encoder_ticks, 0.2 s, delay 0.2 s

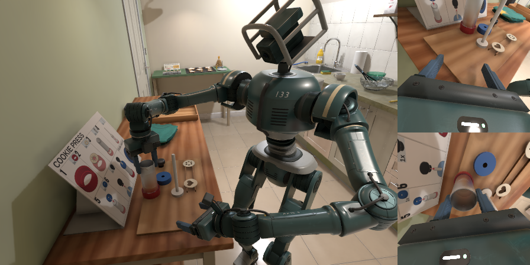R joints 81 31 -68 77 -102 104 134, 552 -190 132, 1 1 -100, -100 3 -1, 55. L joints 61 39 -76 83 -50 42 -73, 528 34 51, 11 -90 -42, -99 -12 0, 90. Torso joints 428. Base. Camera 817 449 582, -56 -70 -44, -76 65 -5
2971,2402,1274,2922,890,3235,3575,55,2743,2492,1182,2993,1475,2527,1217,90,428,0,0,2048

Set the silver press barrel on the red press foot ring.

3008,2404,1239,2917,926,3227,3562,45,2742,2493,1182,2994,1475,2526,1217,90,428,0,0,2048
